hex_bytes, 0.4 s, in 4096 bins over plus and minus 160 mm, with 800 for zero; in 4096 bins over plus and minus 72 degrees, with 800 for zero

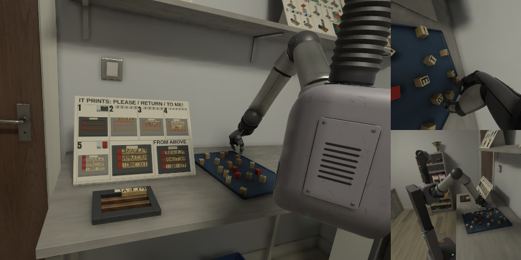R 217 305 981, 28 94 19, -57 0 82, 16, tips 13 19 104, 13 59 106, 5 36 62, -8 34 55. Base. Camera 379, 2 23 97, 99 -10 0

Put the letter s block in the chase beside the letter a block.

80B8089A980580080DC93800800800800800800800800800800800800800800800
